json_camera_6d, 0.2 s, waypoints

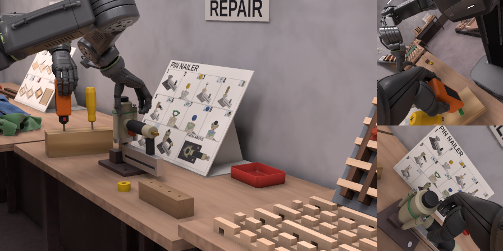R -151 -38 1601, 4 99 11, 81 -10 58, 52, tips 13 7 105, 18 72 106, 3 72 105, -10 72 102, -23 73 92. L -372 -100 1775, 0 98 20, -37 -19 91, 35, tips 9 -14 104, 18 -62 105, 4 -63 105, -10 -64 103, -23 -57 92. Base. Camera 422, 0 -98 -19
{"right": {"position": [-0.151, -0.038, 1.601], "rotation": [-0.585, -0.065, 0.809, 0.810, -0.100, 0.578], "gripper": 0.052, "thumb": [0.013, 0.007, 0.105], "index": [0.018, 0.072, 0.106], "middle": [0.003, 0.072, 0.105], "ring": [-0.010, 0.072, 0.102], "little": [-0.023, 0.073, 0.092]}, "left": {"position": [-0.372, -0.100, 1.775], "rotation": [-0.930, 0.071, -0.361, -0.368, -0.189, 0.911], "gripper": 0.035, "thumb": [0.009, -0.014, 0.104], "index": [0.018, -0.062, 0.105], "middle": [0.004, -0.063, 0.105], "ring": [-0.010, -0.064, 0.103], "little": [-0.023, -0.057, 0.092]}, "base": [0.000, 0.000, 0.000]}

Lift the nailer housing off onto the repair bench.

{"right": {"position": [-0.150, -0.014, 1.606], "rotation": [-0.585, -0.065, 0.809, 0.810, -0.101, 0.577], "gripper": 0.052, "thumb": [0.012, 0.007, 0.105], "index": [0.018, 0.072, 0.106], "middle": [0.003, 0.071, 0.105], "ring": [-0.010, 0.072, 0.102], "little": [-0.023, 0.073, 0.092]}, "left": {"position": [-0.371, -0.100, 1.775], "rotation": [-0.930, 0.071, -0.361, -0.368, -0.189, 0.911], "gripper": 0.021, "thumb": [0.016, -0.058, 0.084], "index": [0.017, -0.035, 0.096], "middle": [0.004, -0.047, 0.101], "ring": [-0.010, -0.056, 0.101], "little": [-0.023, -0.056, 0.092]}, "base": [0.000, 0.000, 0.000]}
